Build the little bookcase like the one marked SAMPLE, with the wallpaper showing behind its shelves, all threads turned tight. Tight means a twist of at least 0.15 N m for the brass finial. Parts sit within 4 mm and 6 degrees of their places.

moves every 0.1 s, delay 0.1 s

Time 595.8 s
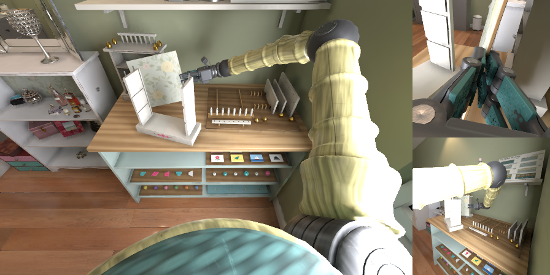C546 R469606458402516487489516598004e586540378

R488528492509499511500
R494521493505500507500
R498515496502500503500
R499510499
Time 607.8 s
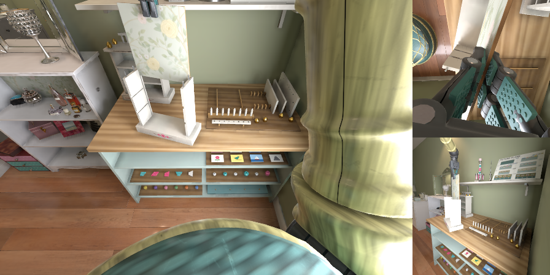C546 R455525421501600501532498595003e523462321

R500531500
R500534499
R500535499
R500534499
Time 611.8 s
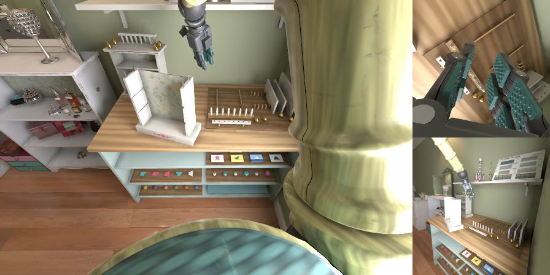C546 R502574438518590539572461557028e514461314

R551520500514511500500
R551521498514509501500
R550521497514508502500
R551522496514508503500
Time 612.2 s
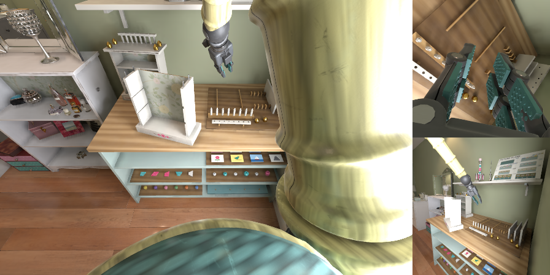C546 R524582438523581554580452536028e505462311

R551522495514507505500
R550521493514506506500
R551521492513505506500
R550520492512505508500
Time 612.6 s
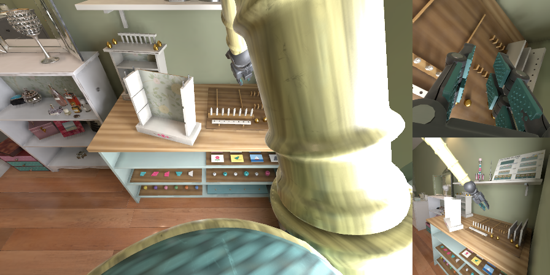C546 R543590436523571566586453521028e502466316

R550520491512505509500
R551520491512504510500
R550519490512503511500
R549518490511503511500
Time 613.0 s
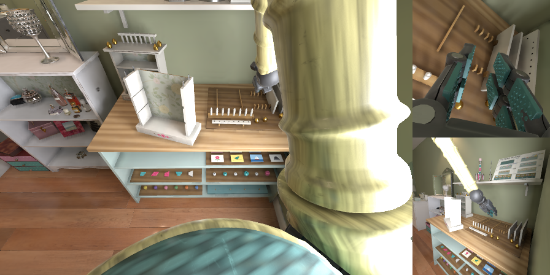C546 R568600432518560578593464506028e516467327

R548517490510502512500
R547517490510502513500e567511522
R549517490510502513500e547519526
R548518492509501513500e536524528
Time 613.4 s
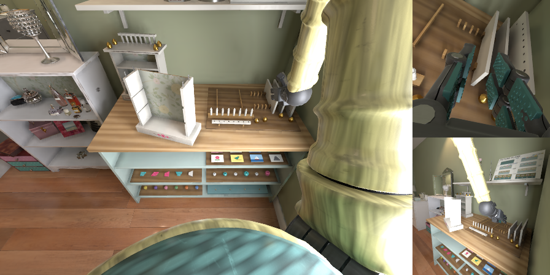C546 R589608428511550586598482498028e546469337

R550517492509501513500e551524522
R549516493507501510500e561520512
R545516496504501506500e552517507
R533514502
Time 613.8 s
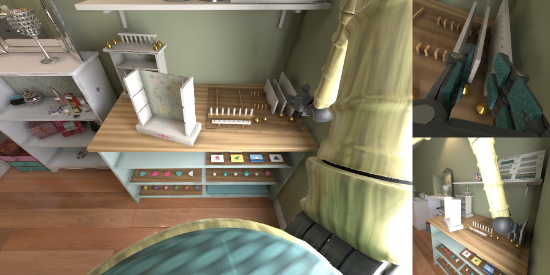C546 R610616425504541591600499496028e567479346

R520510508
R510506508
R505502503
R502500500
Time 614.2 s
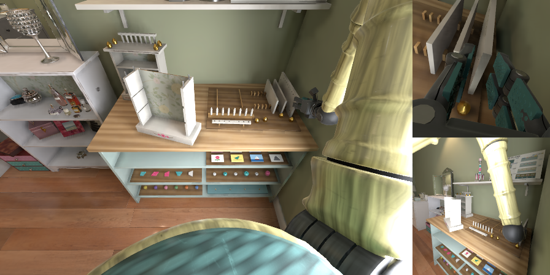C546 R619620427504541591600500496028e579485349

hold
R498499500
R498501505
R500506514
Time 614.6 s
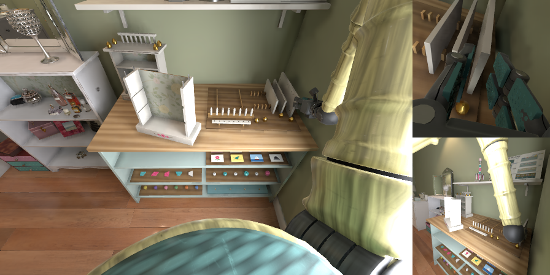C546 R619620428504541591600500495028e579485349

R501510523
R501512528
R501511527
R500510524
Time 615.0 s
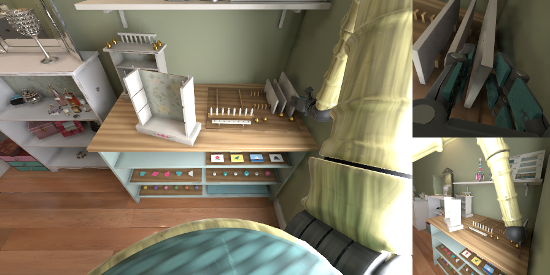C546 R620624438504541591600500495028e579490353

R500508520
R500507516
R500504511
hold
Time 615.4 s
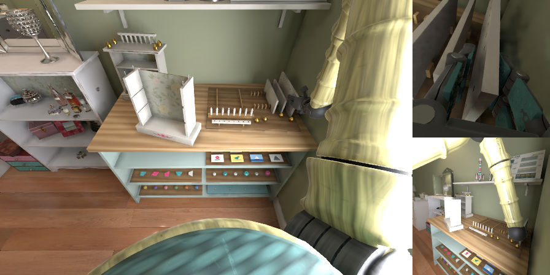C546 R620628446504541591600500495028e580495358

hold
R499499499500500499472
hold
hold
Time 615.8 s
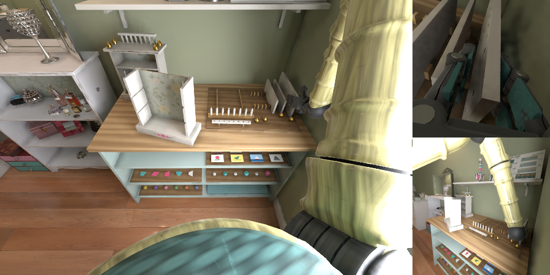C546 R620628447505541591600499495025e579496358

hold
hold
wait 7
R500498500
R500491500
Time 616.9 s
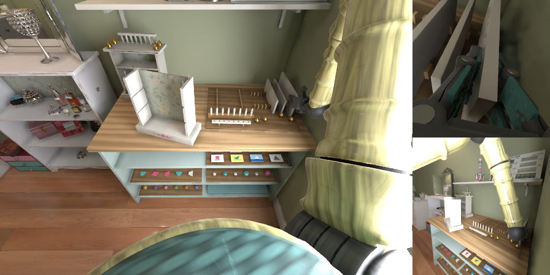C546 R620628447505541591600499495012e579496359

R500482499
R499473499
R499468499
R499472500
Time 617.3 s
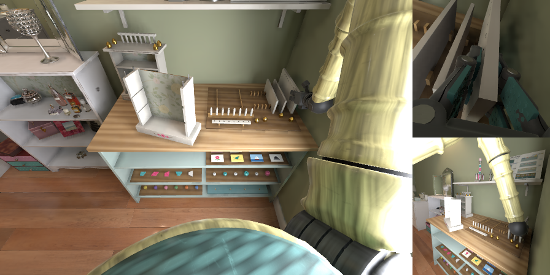C546 R620620447505542591600499495012e578491355

R499480500
R500489500
hold
hold
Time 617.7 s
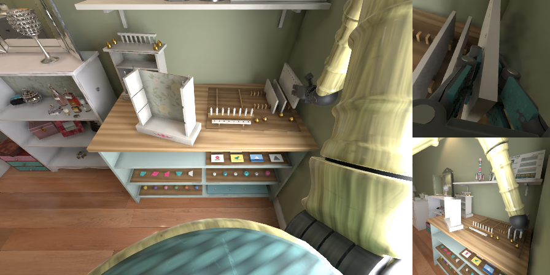C546 R620613447505542591600499495012e576485350

hold
R498490504
R495481509
R486472518
R477467524500499500500
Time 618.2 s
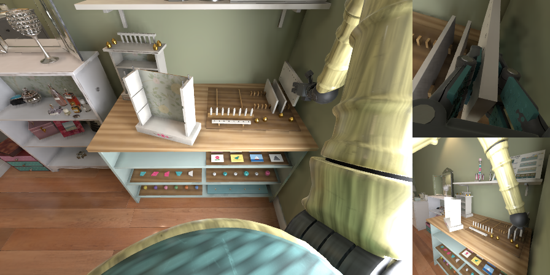C546 R619610449505542591600499495012e575483348

R468468527496498497500
R462470525492497494500
R456473522489496493500
R453475518487495493500
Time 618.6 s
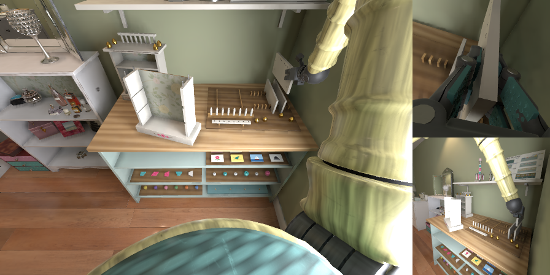C546 R607597460504549587600495498012e565476343

R451478515487494493500
R449480513487494492500
R448483510487494492500
R447484507486495493500
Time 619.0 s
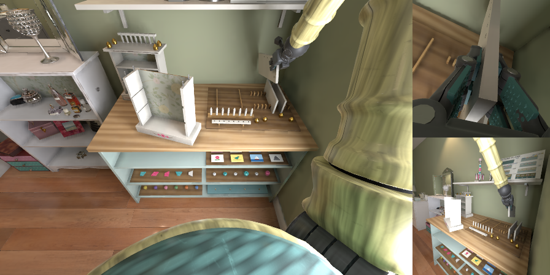C546 R588589467505564577599485506012e566470336

R448485504486495494500
R447486502486494494500
R444488499485494494500e507512514
R445490496485494494500e495512518
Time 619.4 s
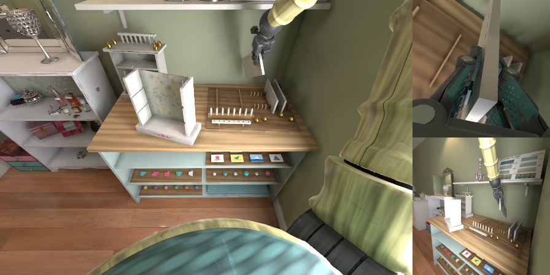C546 R562582470508581558595477519012e579473335

R447492494485494495500e483510519
R446493492485494495500
R444493490484494495500
R443494488484493495500
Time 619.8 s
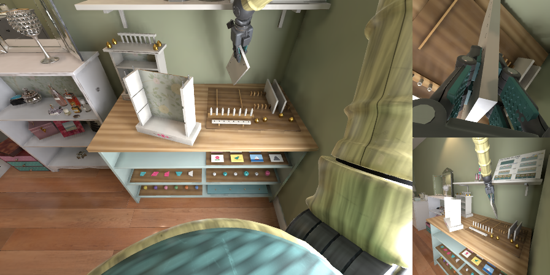C546 R542579468511591540592475532012e573478343

R445496486484493495500e465513521
R446497484484493495500
R447498482483493496500
R447499479483493496500
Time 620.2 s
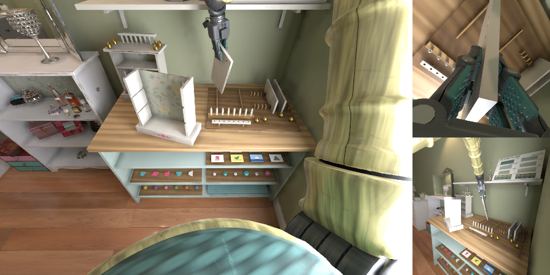C546 R515576462516598514585479548012e558483351

R449501476483493496500
R451504474484493495500e462518515
R456508474484493496500e466519514
R462513475485493497500e468519513
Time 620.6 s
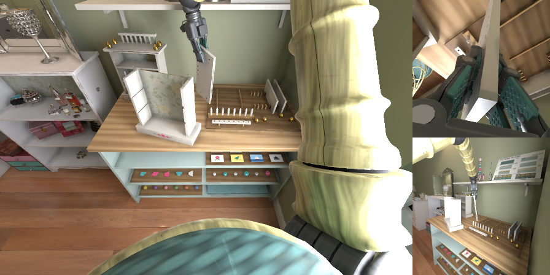C546 R493575452522597490578488561012e541489358

R472519479487493497500
R483523485490495497500
R492521492493497498500
R497518497
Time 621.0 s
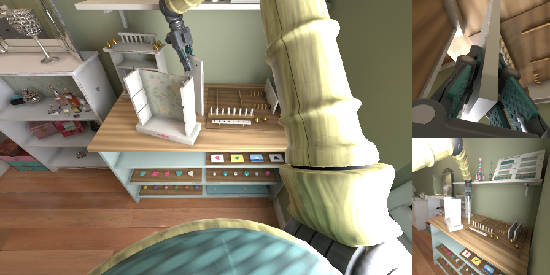C546 R481582443528592474571498570012e530497362

R499513499
R500509498
R500504499
R500500500499500500500
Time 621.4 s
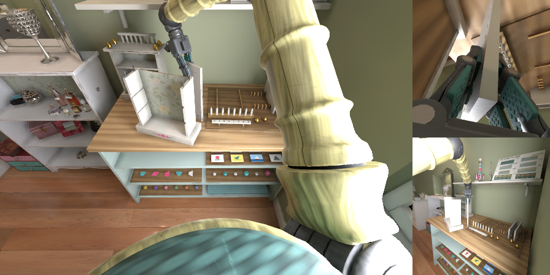C546 R480588443529591472570500571012e528500364

hold
hold
R500500499500500500510
R501500499500500500508
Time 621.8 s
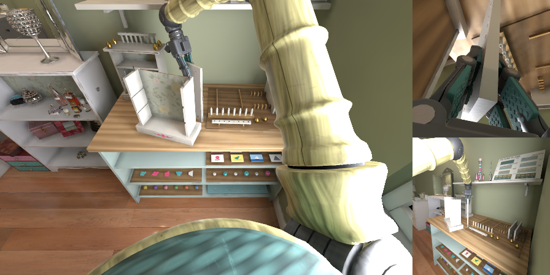C546 R480589443529591471570500571012e528500365

R500500500
hold
hold
R501499498503500503500
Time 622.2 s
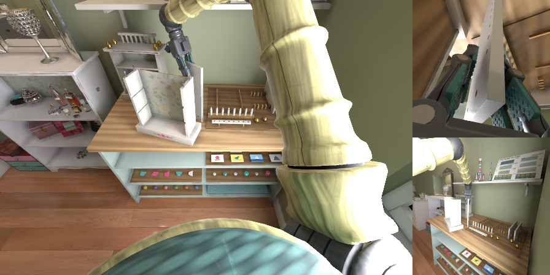C546 R480589443529591471570500571020e528500365

R502498497506500506500
R504496495510500510500
R504497495512500513500
R505497494513500514500e545476484
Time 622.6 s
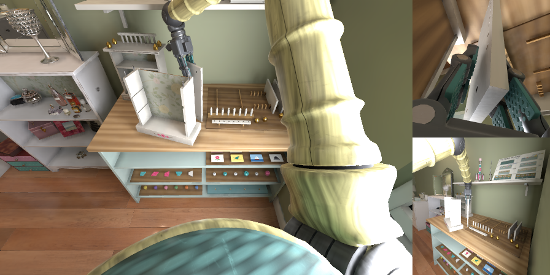C546 R481589442521595479570500571020e535495361

R505496494514500514500e546478483
R504496495514500514500
R504496495514500514500
R504496494513500514500
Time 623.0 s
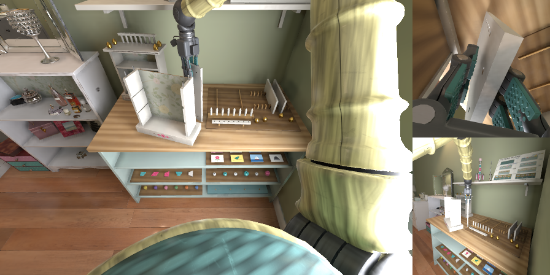C546 R483588440501600499570500571020e554485354

R506496494513500515500
R506496495514500515500
R505496495514500514500
R504497495514500513500
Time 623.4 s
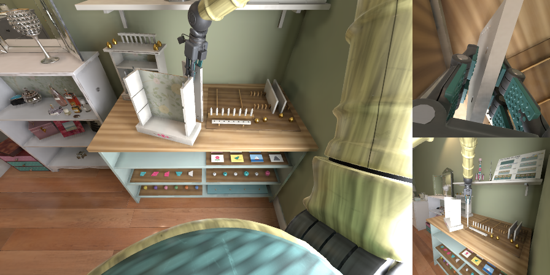C546 R485587437480596520570500571020e571480346

R504498495513500514500
R504499496513500514500
R504502496513500514500
R502505496514500514500
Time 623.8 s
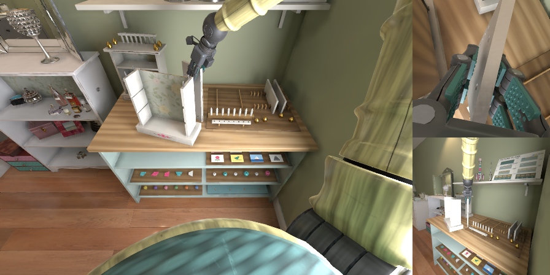C546 R487586436463586536570500571020e582477339

R501507497514500514500
R501508497514500514500
R502508498513500514500
R503508498513500514500
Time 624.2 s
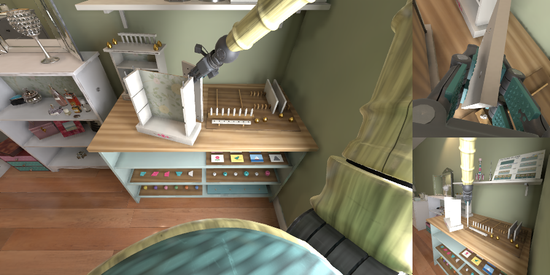C546 R488589434446564554570500571020e578472334

R502509498514500514500
R501512498514500514500
R501515499514500514500
R501523500513500514500
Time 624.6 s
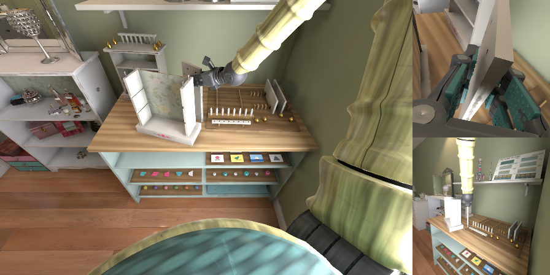C546 R489593433435539564570500571020e572474339

R500530501513500513500
R498534501512500512500
R498534501510500511500
R499529501508500509500
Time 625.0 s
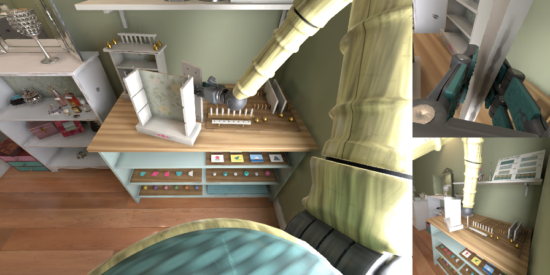C546 R489605433430514570570500571020e574491356

R499522501506500506500
R499512500503500503500
hold
hold
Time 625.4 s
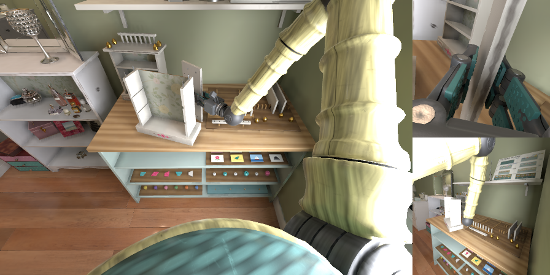C546 R489615433429501570570500571020e575505366

R499500500500500500480
R499500500
hold
hold
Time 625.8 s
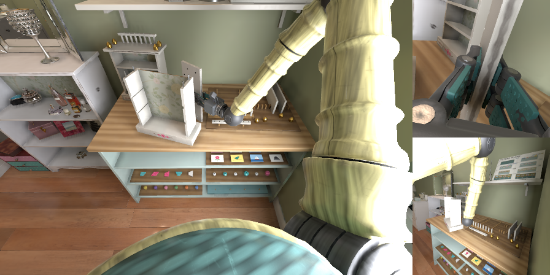C546 R489615434429501570570500571012e575506366

hold
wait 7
R500498500
R500492500
R499484499
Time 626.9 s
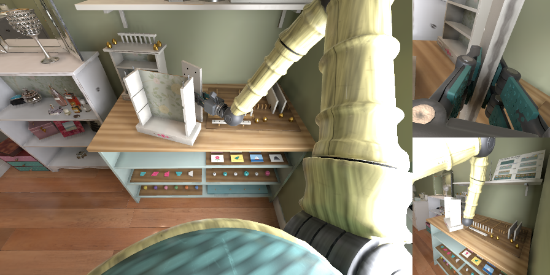C546 R489615434429501570570500571012e575505366

R499478499
R499474499501500500500
R500478499
R500484500
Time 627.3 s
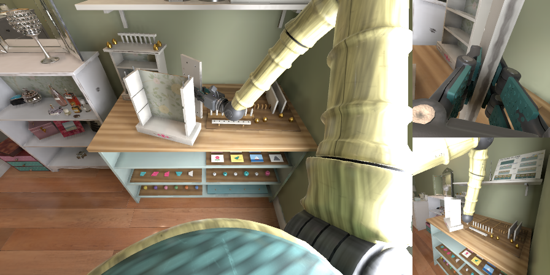C546 R489608434429501570570500571012e577499361

hold
R499497500
hold
hold
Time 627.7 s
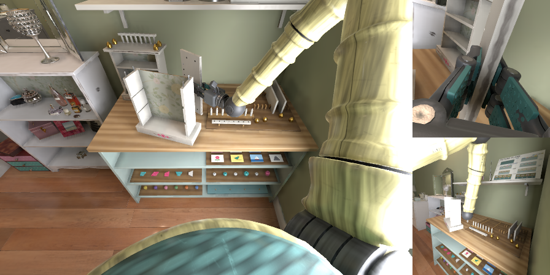C546 R489602434429501570570500571012e578496359

R501492499504502500500
R503485498507504500500
R506478495511506499500
R509474493514508498500
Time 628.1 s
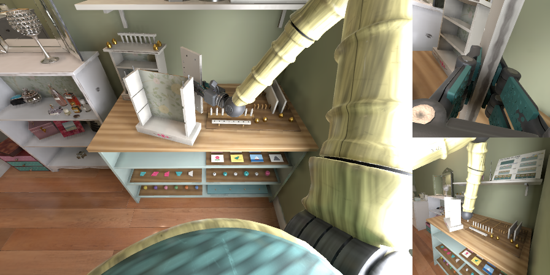C546 R489600433430498572572497570012e577495358

R510473493515510498500
R510473492516511498500
R509471492516512498500
R508471491515513498500
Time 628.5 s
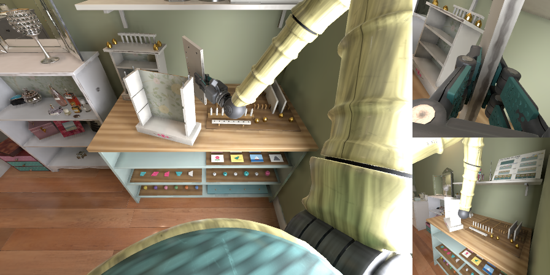C546 R494588430441483579580479556012e575490355

R507470491514513497500
R505469490513513496500
R503467490513514496500
R501466489512515496500
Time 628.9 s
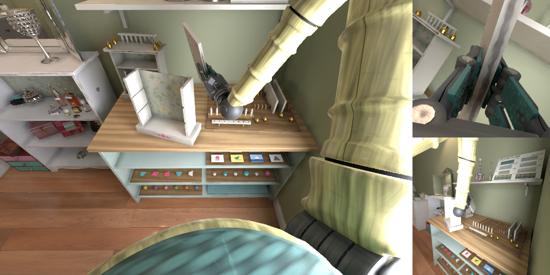C546 R497575427455469584588465534012e570485351

R498466489511516495500
R496465488509516494500
R491465487507516494500
R487465487506516493500
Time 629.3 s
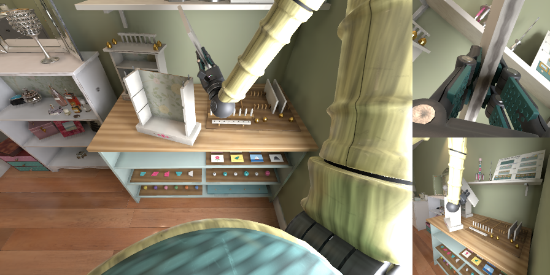C546 R497560422472459587589455507012e561477345

R481469488504517492500
R476472488502517492500e469483479
R472477488500516491500e468485479
R470482488498515490500e465487479
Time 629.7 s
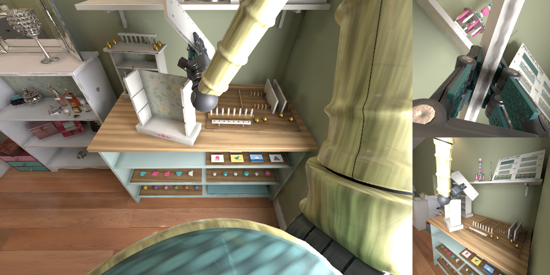C546 R490547417490456589582445483012e549468335

R467489488497515489500e462490482
R466496489495514489500
R467502491493513488500
R469507492492512488500
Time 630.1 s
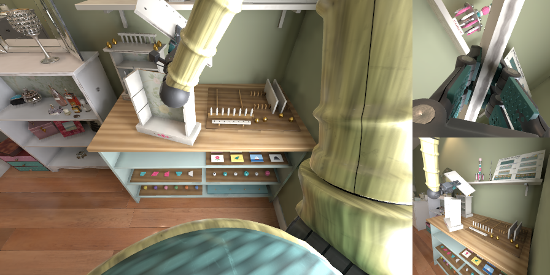C546 R476542412504462592566432469012e533464327

R471510492492511488500
R473514493491510488500e470504494
R476516494490509487500e474505497
R479518495490508487500
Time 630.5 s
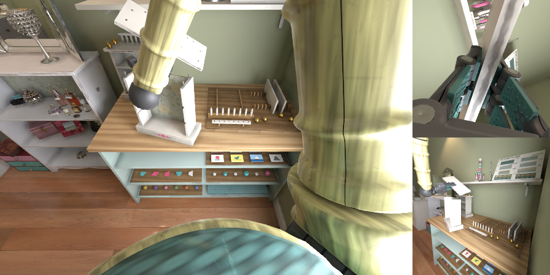C546 R463546409515473595546417469012e518464323

R481519494489508487500
R482521494489508487500
R484521495489507487500
R486521496489506487500
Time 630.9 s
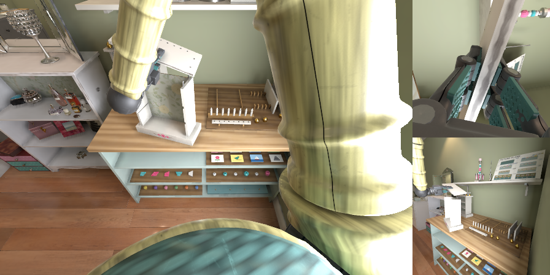C546 R455555406523485596525405479012e507467322

R488521496488506488500e487508504
R491521495489505488500
R494516497492503491500
R496510498495502494500
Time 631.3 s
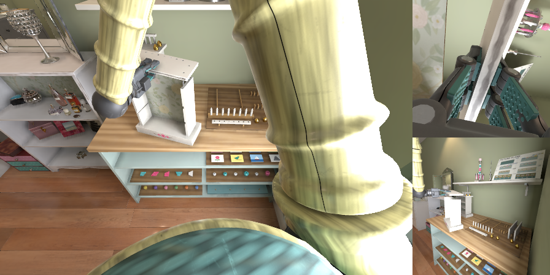C546 R449565404530497595506400495012e500471323

R499504499497501497500
R500501500
hold
hold
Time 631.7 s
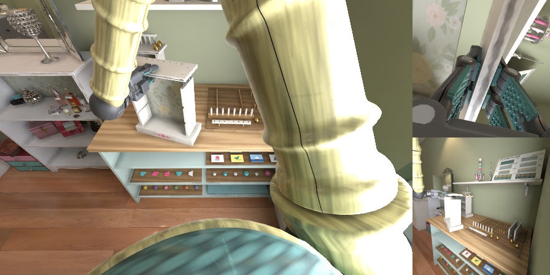C546 R448568404532501595500400501012e498472323

R500503500
R501507500
R501508501501501499500
R501507501
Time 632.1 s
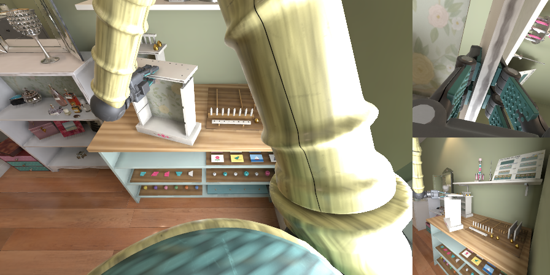C546 R449569404532501595500400501012e497472324

R500506500
R500506499
hold
hold
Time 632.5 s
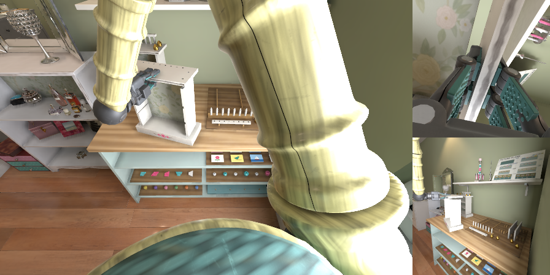C546 R449572404533500594499400500012e495474325

hold
R500504500
R500509500
R500510500500500500500
